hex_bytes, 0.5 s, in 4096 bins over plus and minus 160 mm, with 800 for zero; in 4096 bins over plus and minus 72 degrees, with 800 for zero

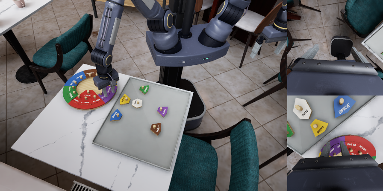R -175 718 616, -1 100 0, -80 -1 -61, 32. L 527 507 659, 0 100 0, -98 0 -22, 110. Base. Camera 1532, 0 77 64, 100 0 0

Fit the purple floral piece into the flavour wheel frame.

CBE455801804801888B568017FC801800800800000800800800
